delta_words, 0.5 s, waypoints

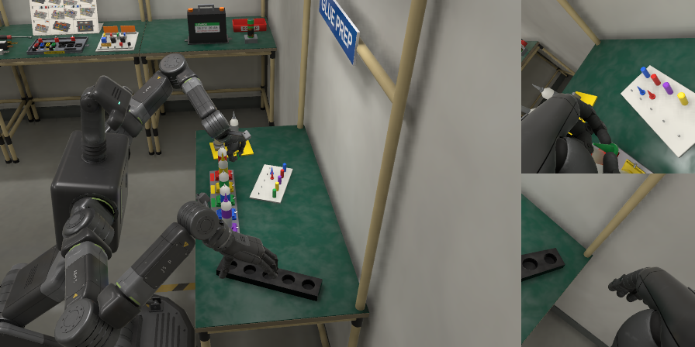R -32 875 787, 0 100 0, 98 0 20, 96, tips 15 -12 123, 21 106 124, 4 106 125, -13 107 122, -28 104 102. L -84 980 1409, 0 100 1, -43 1 -90, 3, tips 18 -33 107, 19 -57 108, 7 -45 63, -10 -43 56, -22 -42 51. Base. Camera 1898, 0 60 80, 100 0 0

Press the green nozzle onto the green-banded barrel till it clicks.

R right 0 L left 47 down 8 near 46 cw 23 close 3t501495497i501507496m500500500r500500500l501501501 B500500500
